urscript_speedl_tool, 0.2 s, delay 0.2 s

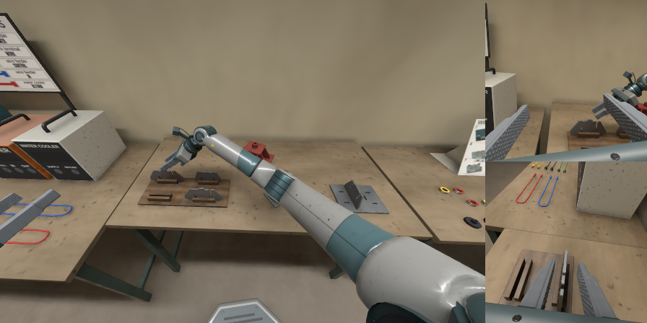R -342 504 523, -79 62 3, 4 0 100, 39. L -522 339 231, 10 7 99, 97 -23 -9, 128. Base. Camera 638, 0 68 73, 100 0 0

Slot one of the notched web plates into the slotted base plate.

speedl(in_tool([0.000, -0.001, 0.002, 0.00, 0.00, 0.00]), a=5) # right
rq_move(177) # right
speedl(in_tool([0.000, 0.000, 0.000, 0.00, 0.00, 0.00]), a=5) # left
rq_move(0) # left
set_base([0.000, 0.000, 0.00])
